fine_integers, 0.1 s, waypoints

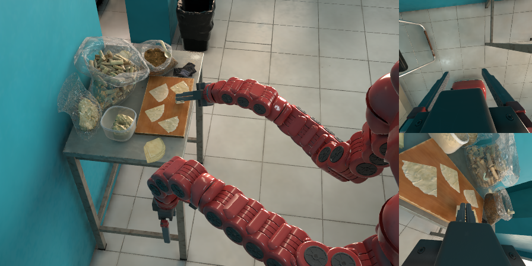R 725 -510 758, 82 -28 -51, 21 -68 71, 2. L 669 -11 721, 0 0 -100, 0 -100 0, 80. Camera 464 695 1989, 10 -64 -76, -99 -15 -1
72539,-51004,75831,21915,7153,10577,164,66855,-1139,72141,-31389,-16,42,8000

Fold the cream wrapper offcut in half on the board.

72511,-51511,75687,21948,7208,10532,466,66858,-1214,72154,-31399,-11,27,8000
